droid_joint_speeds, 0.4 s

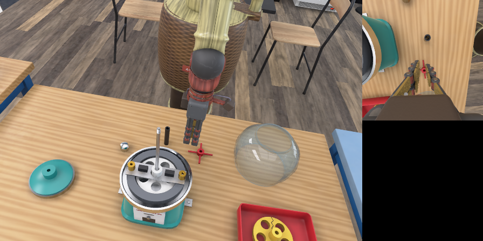R joints -10 23 43 92 -1 22 98, 530 90 804, 0 -1 -100, -100 -6 0, 17. Torso joints 262. Base. Camera 1051 135 1422, -68 -11 -73, -26 96 9

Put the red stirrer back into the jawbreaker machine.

[-0.02, 0.14, 0.06, -0.08, 0.00, -0.13, -0.12, 0.87, 0.000, 0.000, 0.000, 0.000]
